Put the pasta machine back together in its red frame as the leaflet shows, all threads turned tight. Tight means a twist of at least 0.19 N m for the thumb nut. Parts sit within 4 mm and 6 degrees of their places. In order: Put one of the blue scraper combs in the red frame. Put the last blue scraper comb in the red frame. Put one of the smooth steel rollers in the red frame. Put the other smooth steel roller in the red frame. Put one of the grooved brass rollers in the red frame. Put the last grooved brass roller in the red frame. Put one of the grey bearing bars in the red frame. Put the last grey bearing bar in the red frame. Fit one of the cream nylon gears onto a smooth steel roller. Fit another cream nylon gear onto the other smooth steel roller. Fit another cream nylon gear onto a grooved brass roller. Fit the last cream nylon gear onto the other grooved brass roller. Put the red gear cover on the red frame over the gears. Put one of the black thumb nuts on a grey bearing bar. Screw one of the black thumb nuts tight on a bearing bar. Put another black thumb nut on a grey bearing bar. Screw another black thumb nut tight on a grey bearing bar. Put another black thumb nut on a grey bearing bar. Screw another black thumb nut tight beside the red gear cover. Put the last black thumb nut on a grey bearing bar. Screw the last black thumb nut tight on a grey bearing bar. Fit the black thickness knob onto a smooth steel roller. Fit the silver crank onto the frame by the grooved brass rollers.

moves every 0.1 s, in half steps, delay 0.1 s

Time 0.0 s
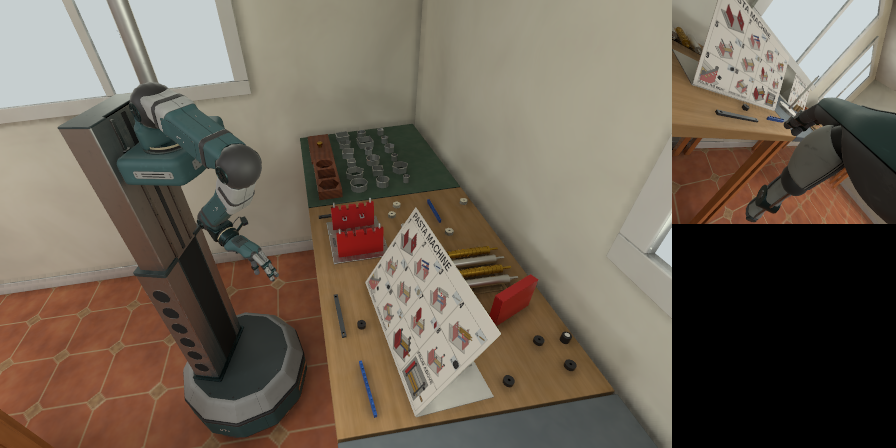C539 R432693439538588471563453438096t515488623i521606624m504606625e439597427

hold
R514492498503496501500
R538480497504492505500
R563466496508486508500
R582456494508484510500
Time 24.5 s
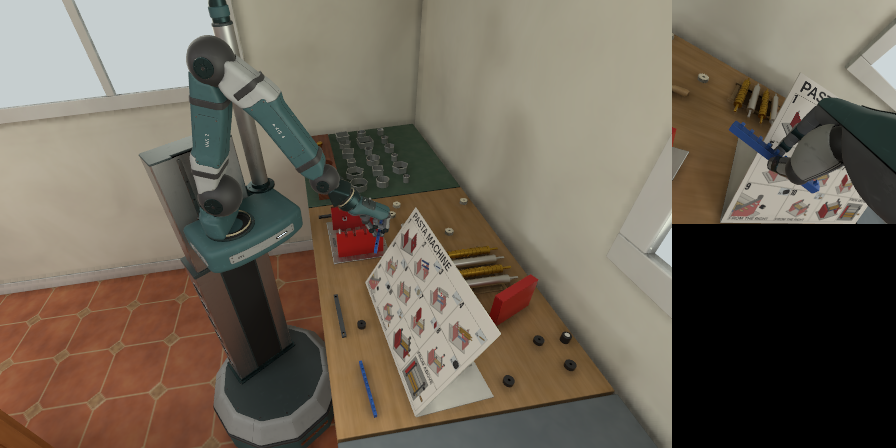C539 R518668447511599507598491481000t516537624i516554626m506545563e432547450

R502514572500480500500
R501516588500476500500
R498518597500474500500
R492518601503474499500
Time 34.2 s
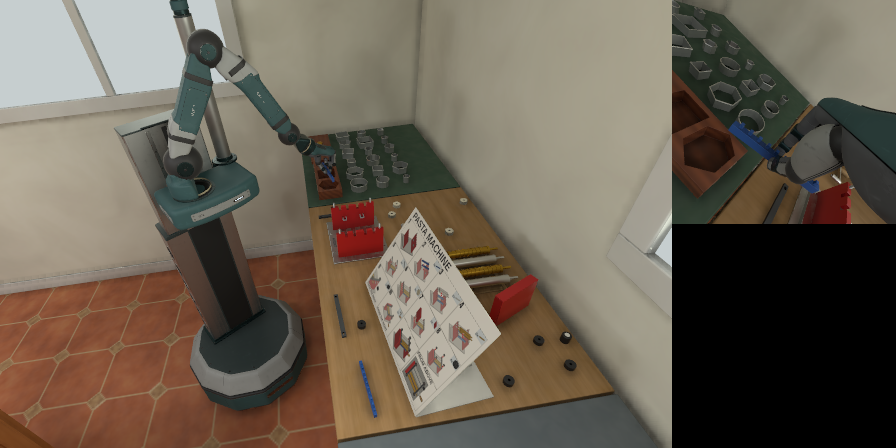C539 R479678558507599511594490533000t516537624i516554626m506545563e407555519

hold
hold
B503500497
B514500491
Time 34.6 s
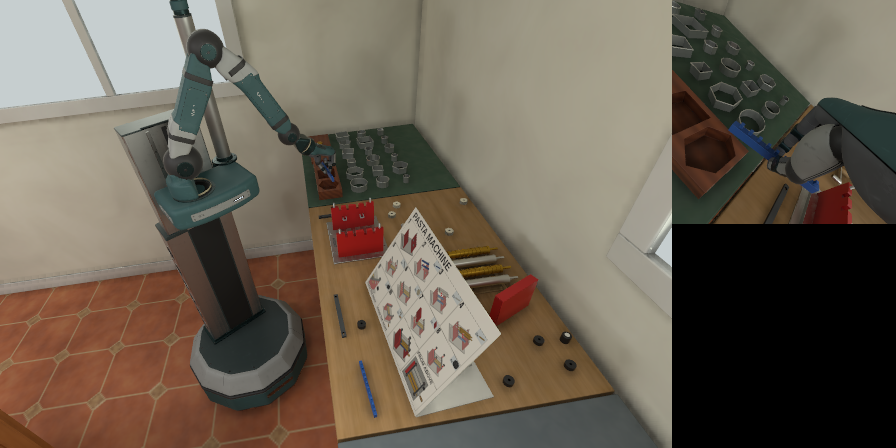C539 R479678558506599511594490533000t516537624i516554626m506545563e407555519

B529500483
B543499475
B553498468
B559498465
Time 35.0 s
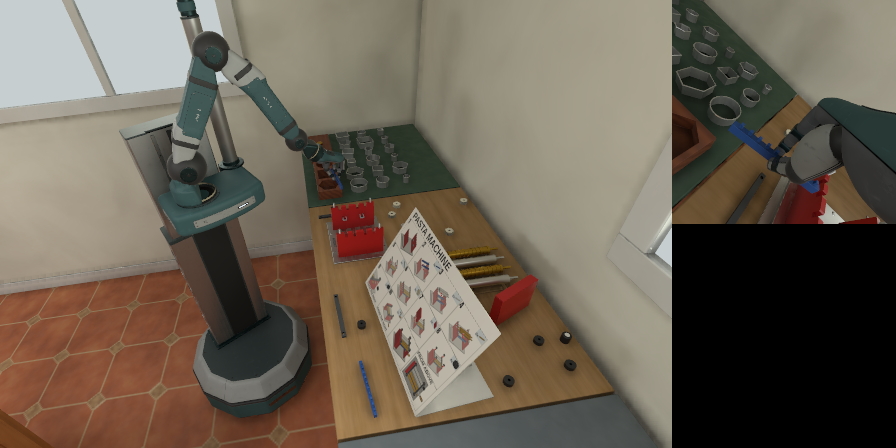C539 R492678536507599511596490526000t516537624i516554626m506545563e417555503

B561498466
B557498468
B549499471
B537499479
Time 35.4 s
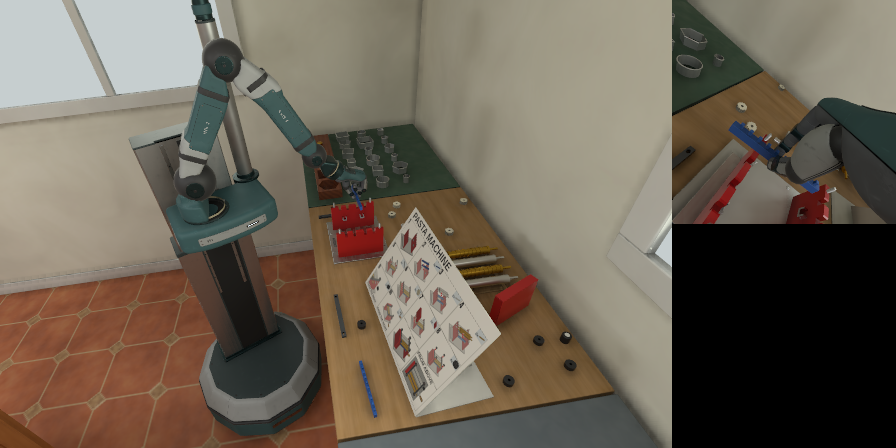C539 R507678507508599510598490517000t516537624i516554626m506545563e427555483

B522500487
hold
hold
hold
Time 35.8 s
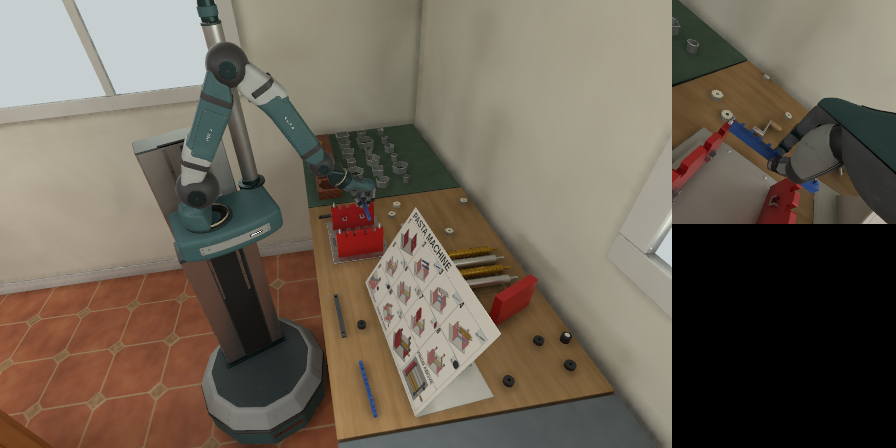C539 R511678497508599510598490514000t516537624i516554626m506545563e433555472

hold
R501500496500500500500
hold
hold
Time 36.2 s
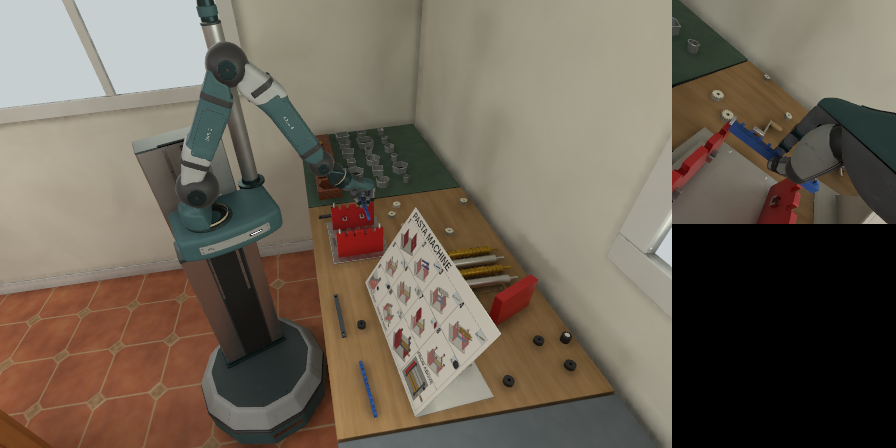C539 R511678497508599510598490514000t516537624i516554626m506545563e432555473

hold
R500514500
R499526502
R499536502
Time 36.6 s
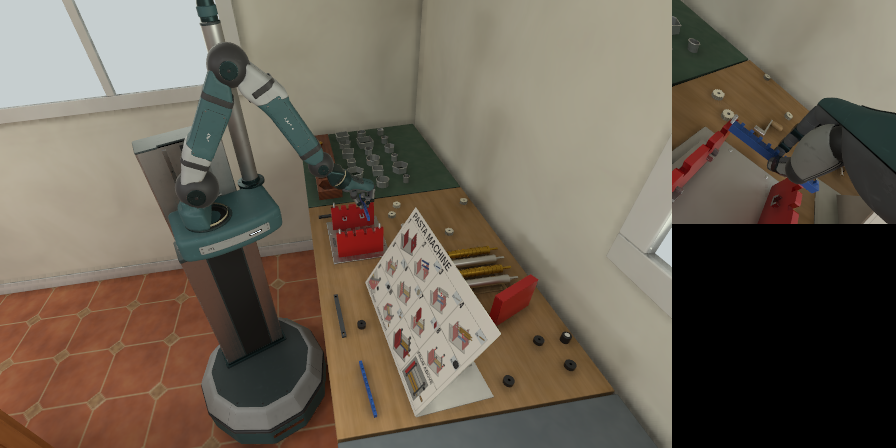C539 R511680497508599510598490514000t516537624i516554626m506545563e433555473

R500534500
R498522499
hold
hold
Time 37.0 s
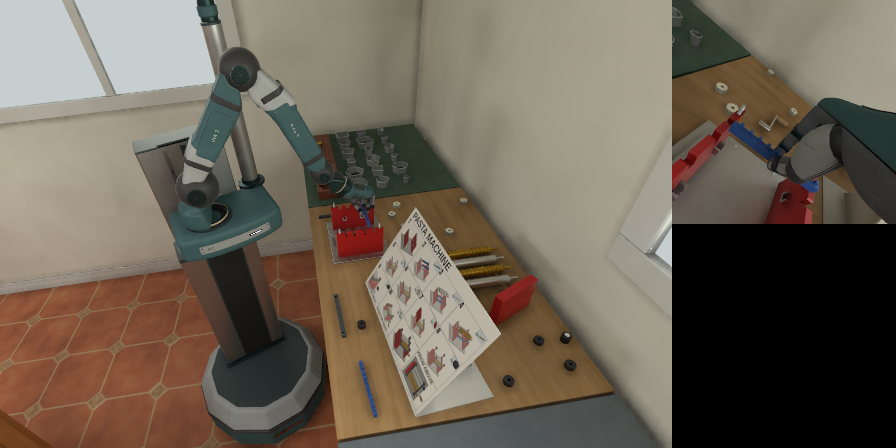C539 R511685497508599510598490515000t516537624i516554626m506545563e438558474

R500500500
hold
hold
R501502502502502501500
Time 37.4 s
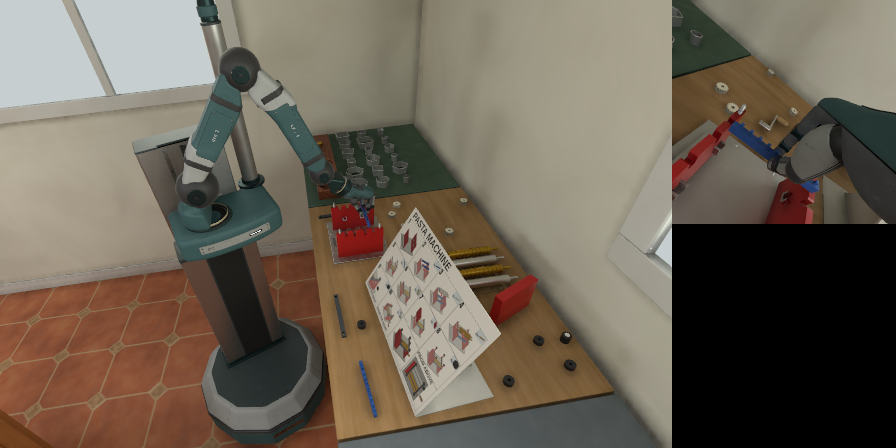C539 R511685497508599510598490515000t516537624i516554626m506545563e439559474

R501506502
R500510500
R501508498
R499506498
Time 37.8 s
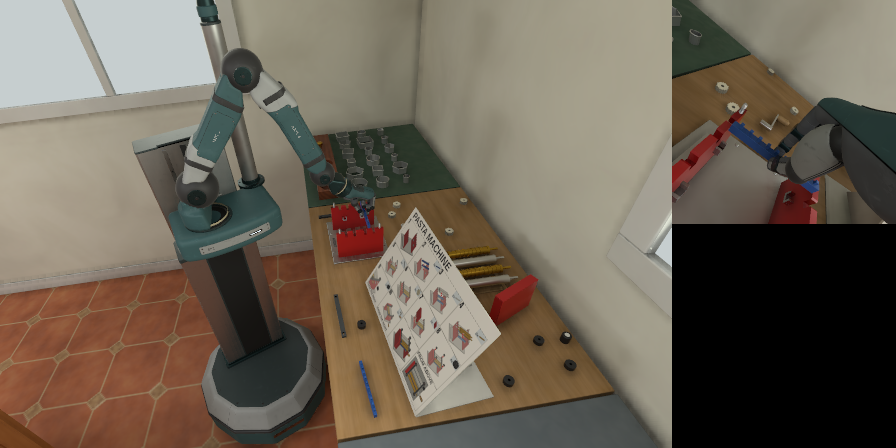C539 R511687498508599511599490514000t516537624i516554626m506545563e440559475

R499506498
hold
R500504500
R500504500
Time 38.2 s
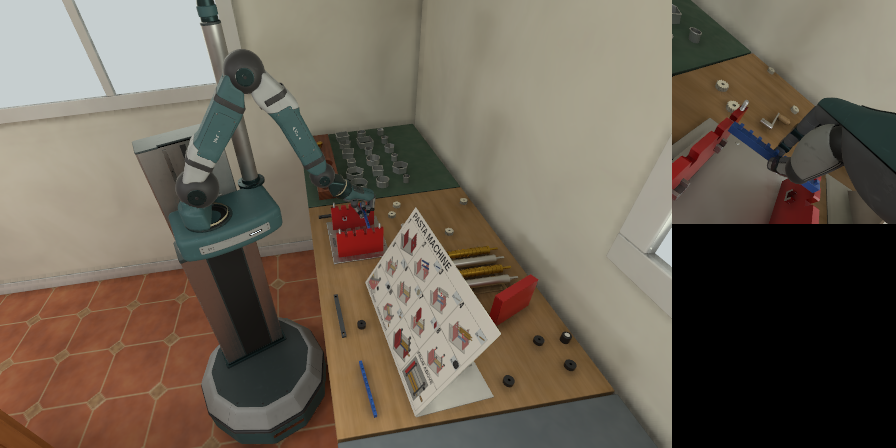C539 R511688497508599510599490514000t516537624i516554626m506545563e441560475

hold
hold
R500500500
hold
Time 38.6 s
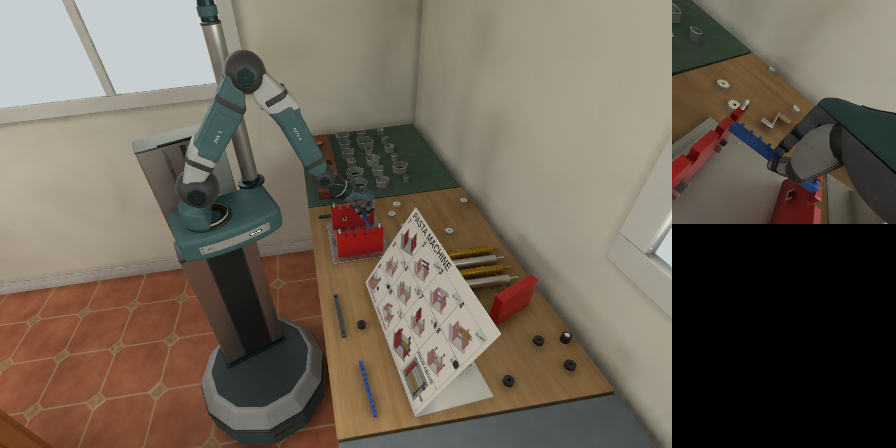C539 R511688498508599511599490514000t516537624i516554626m506545563e441560475

hold
hold
hold
R499498502
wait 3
R498514499
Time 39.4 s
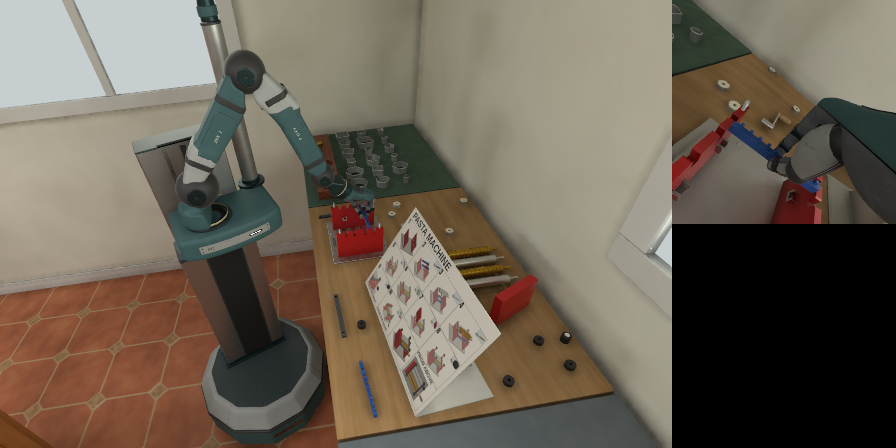C539 R511688498508599511599490514000t516537624i516554626m506545563e441560475

R498528499
R498534499501500498500
R498532499
R498524499
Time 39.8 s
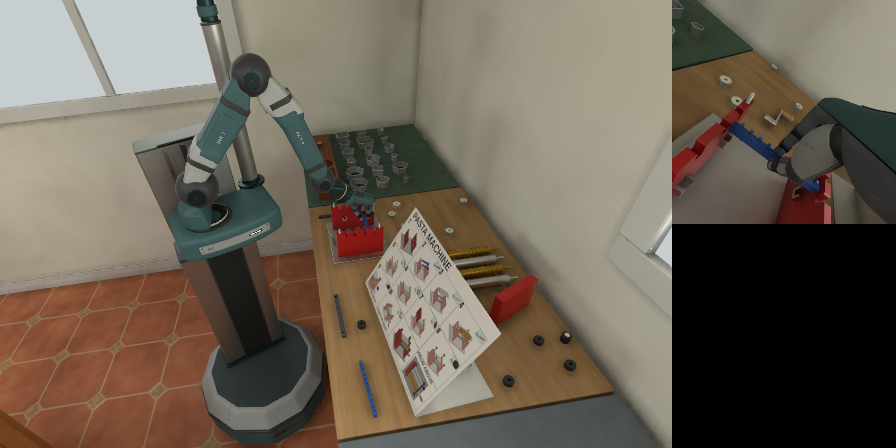C539 R511693498509599511599490514000t516537624i516554626m506545563e445563476

R500516500
R502508499
R504504499
hold
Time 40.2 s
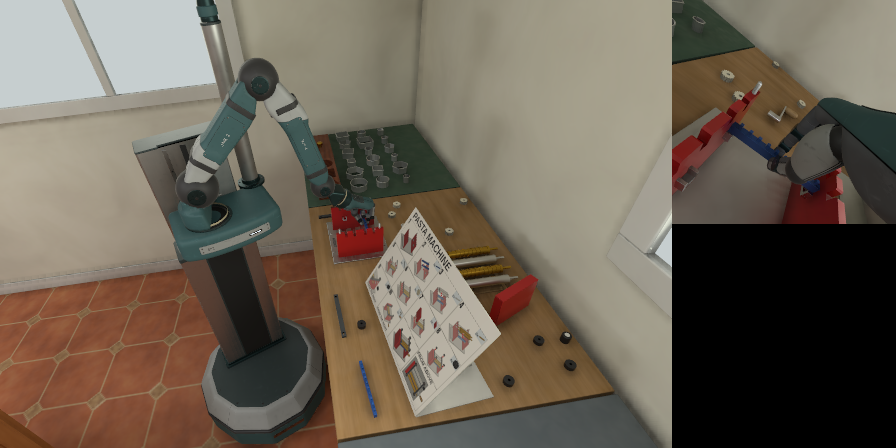C539 R511697498509599511599489514000t516537624i516554626m506545563e448566477

R502502501
R500504500
R498506499
hold
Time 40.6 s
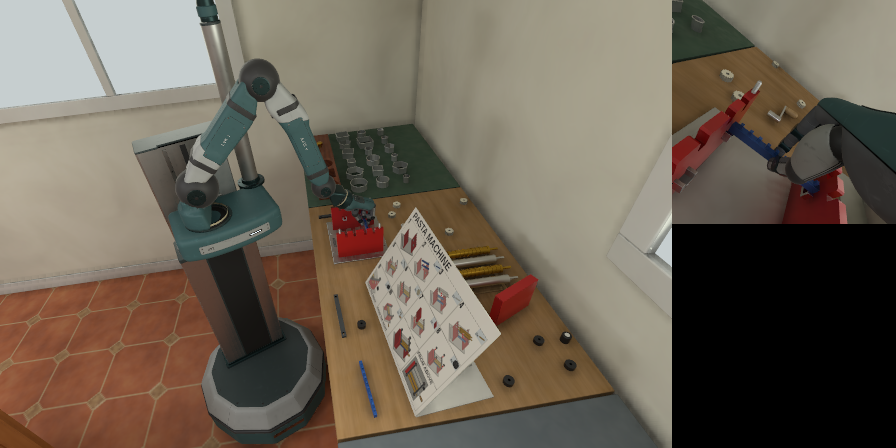C539 R511698498509599511599489514000t516537624i516553626m506545563e449567477

R498502499
hold
hold
R499508502499500502500
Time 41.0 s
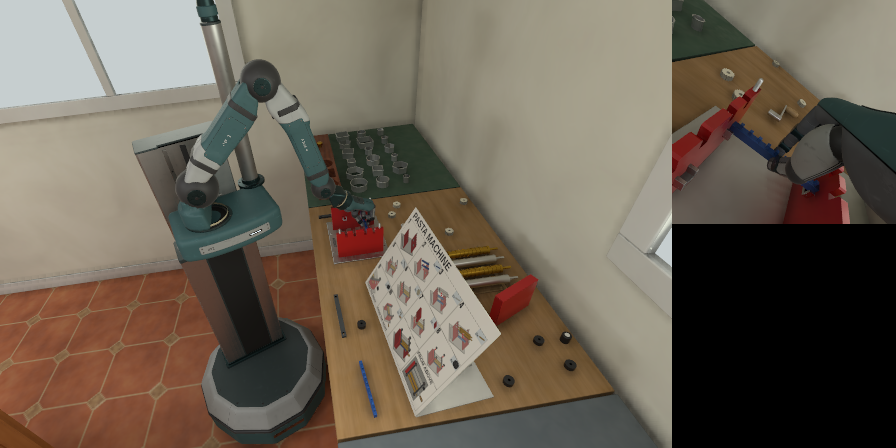C539 R511698498509599511599489514000t516537624i516553626m506545563e449567477

R499514502499500504500
hold
R500502500
hold
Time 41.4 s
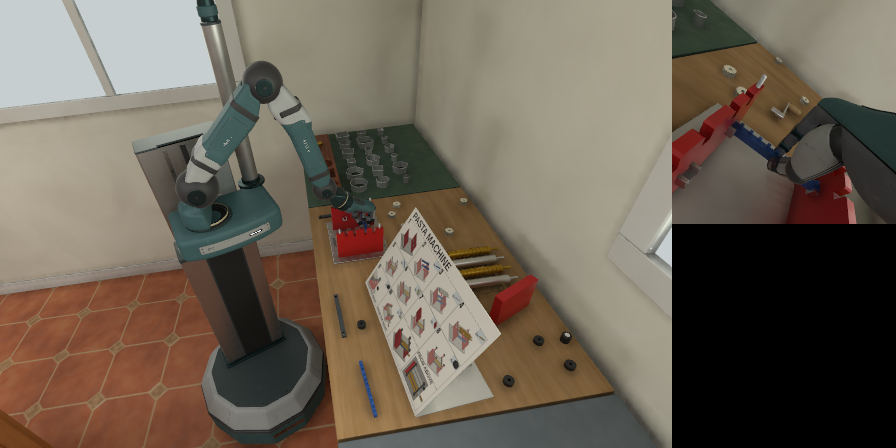C539 R511700498507599510599491514000t516537624i516554626m506545563e450568477

hold
Rt500511496i502487495
Rt500501500i500499500
Rt500498500i500502500
Rt500496500i499504500
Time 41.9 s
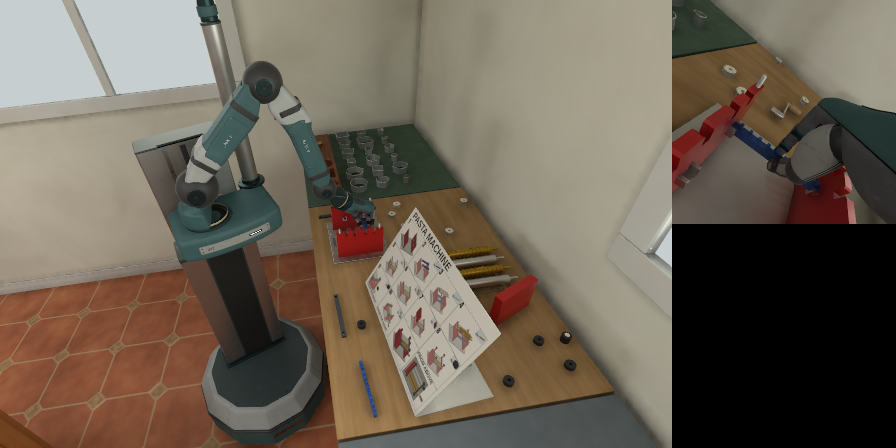C539 R511700498507599510599491514000t515536624i516555626m506545563e450568477

Rt500490500i498515500m500500502
Rt500489500i499514499m500497504
R500500500t500495500i500508499m500499507
Ri500501499m500500504
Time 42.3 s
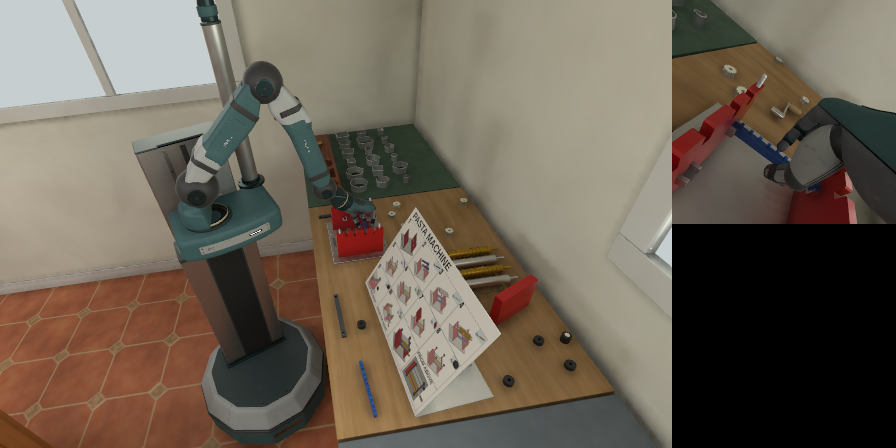C539 R511700498507599510599491514014t515526624i515567626m506543566e450568477

Rm500500503
Rm500500502
R500490500i500499500m500500502
R500474500m500500502
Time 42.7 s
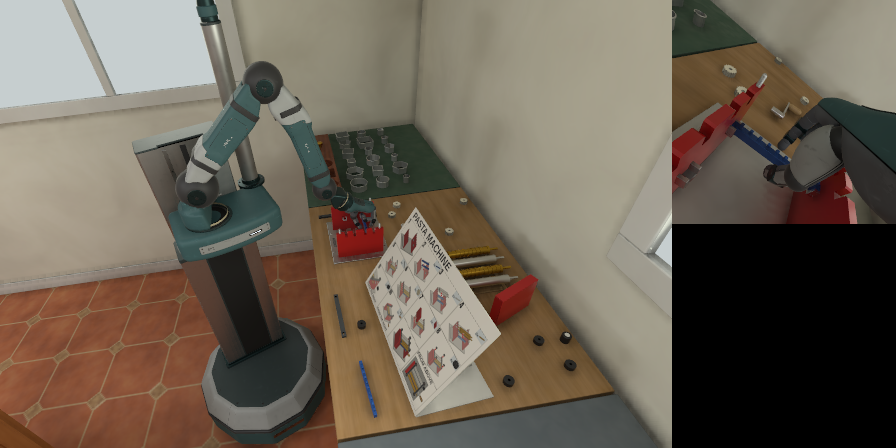C539 R511700498507599510599491514013t515527624i515567625m506543570e450568477

R498454499m500500502
R498436499m500500502
R491426502498496501500m500500502
R476424504495492503500
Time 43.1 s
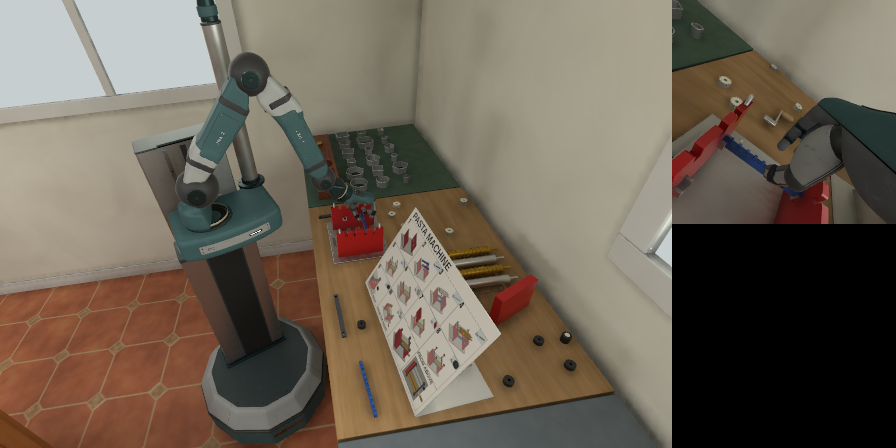C539 R511689498508599510599491514013t515527624i515567625m507543572e443562476

R459438505493488504500m500501502
R446458508491484504500
R452478507491486504500
R476492504495492503500
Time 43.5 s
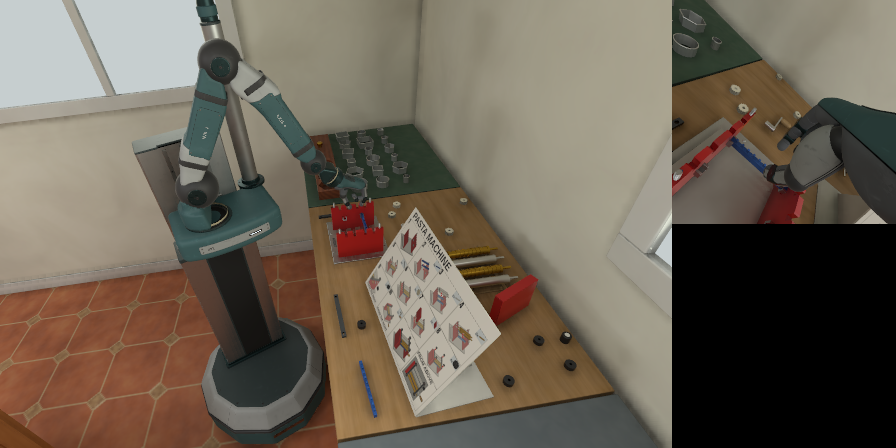C539 R502678499505600505597494524013t515527624i515567625m507543574e429553473

hold
hold
R499500502
hold
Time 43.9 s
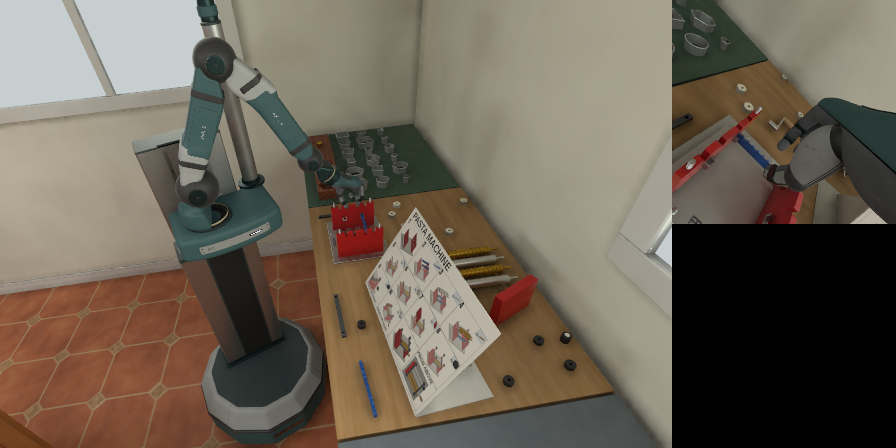C539 R500677499504600504597495525013t515527624i515567625m507544574e426552473

hold
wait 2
B501500498
B505500491
R500500500 B511500481
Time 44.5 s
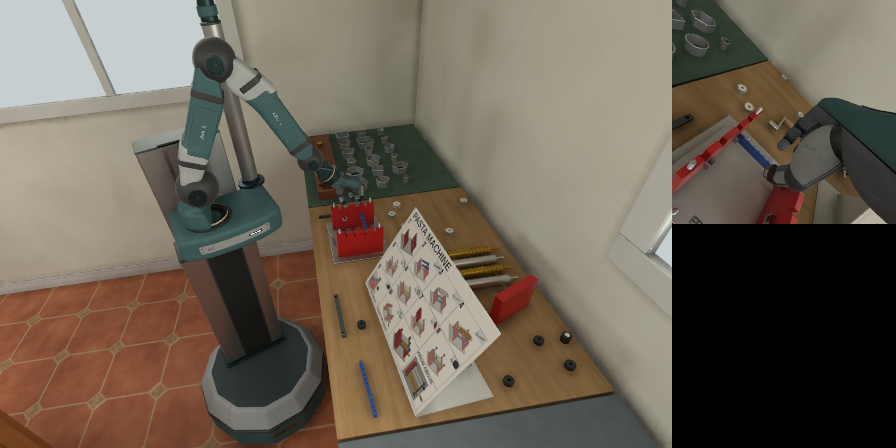C539 R500677499504600504597495525013t515527624i515567625m507544574e426552472

B517500469
R501500496 B522499457
B527499447
B532498440
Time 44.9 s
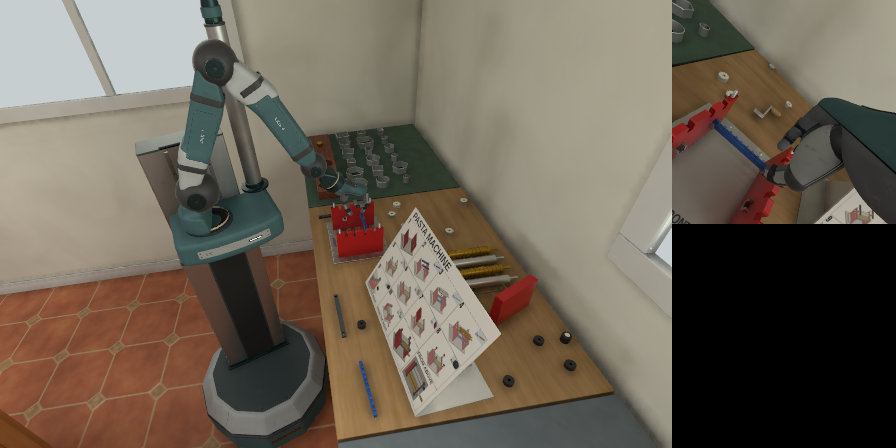C539 R505677485504600503598495518013t515527624i515567625m507544574e429552464

B536497432
B539497426
B542497423
B545496418
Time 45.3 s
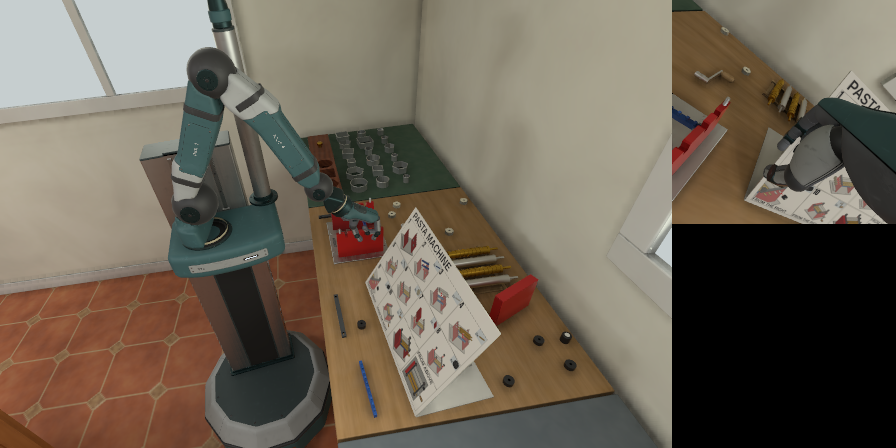C539 R510677449505600503600495500013t515527624i515567625m507544574e432552443

R498500496 B546496415
B547496416
B547496417
B546496418
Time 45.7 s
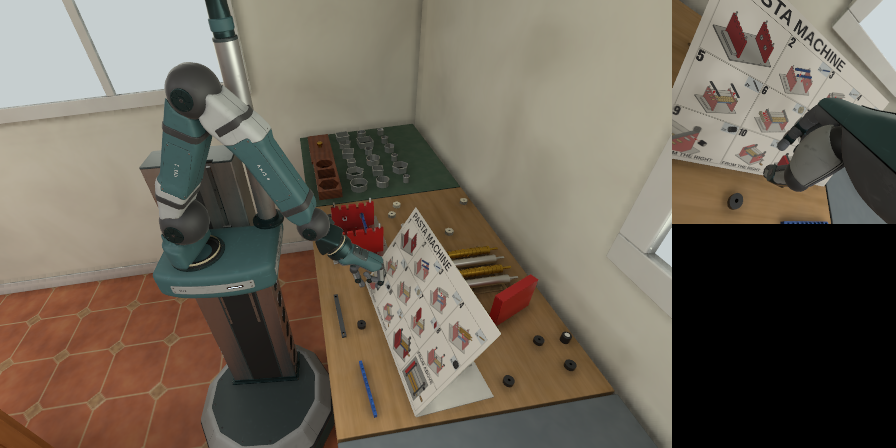C539 R506677397505600501596495473013t515527624i515567625m507544574e428552408

B544496421
B541496426
B538496432
B535497440
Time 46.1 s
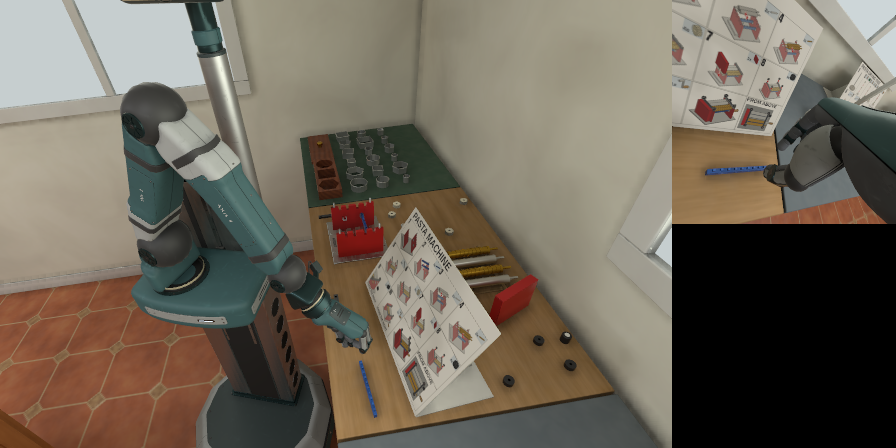C539 R494677359505600500588495454013t515527624i515567625m507544574e421552390

R500498500 B531497449
B526498457
R501500502 B520498466
B515498475
